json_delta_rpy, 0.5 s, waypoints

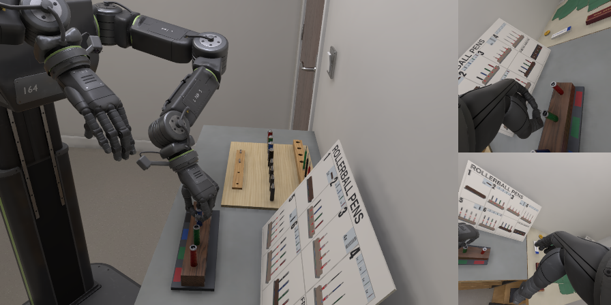R 510 -148 349, 0 0 -100, 100 0 0, 81, tips 13 -10 103, 18 89 104, 3 90 105, -11 90 102, -24 88 86. L 549 22 108, 0 0 -100, -99 10 0, 0, tips 15 -31 90, 16 -45 92, 6 -38 54, -8 -35 48, -18 -34 44. Base. Camera 977 -480 616, -51 73 -46, 81 58 2

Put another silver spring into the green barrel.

{"right": {"position": {"x": 0.1, "y": -0.1, "z": -0.1}}, "left": {"position": {"x": -0.5, "y": 2.0, "z": 0.2}, "grip": 0.01, "thumb": {"thumb_x": 0.9, "thumb_y": -4.0, "thumb_z": -1.6}, "index": {"index_x": 0.6, "index_y": 3.9, "index_z": -2.0}, "middle": {"middle_x": 0.0, "middle_y": -0.1, "middle_z": 0.0}, "ring": {"ring_x": -0.1, "ring_y": -0.1, "ring_z": -0.2}, "little": {"little_x": 0.3, "little_y": 0.0, "little_z": 0.0}}, "base": {"forward": 0.1, "left": 0.0, "turn_left": 0.0}}
